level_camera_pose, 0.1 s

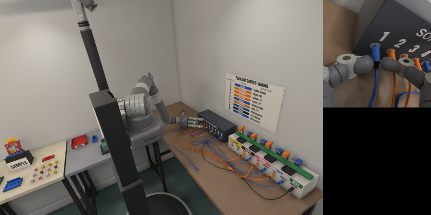R 199 839 1267, 92 36 15, 32 -47 -82, 9, tips 0 -18 158, 30 95 176, 0 14 160, -30 100 175. Base. Camera 882, -6 45 89, 99 14 0
R550710567592536515532453418009t500500500i500500500m500500500r500500500 B500500500

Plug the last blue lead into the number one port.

R548711565590543510532453418013t500498500i500512493m500502500r500510494
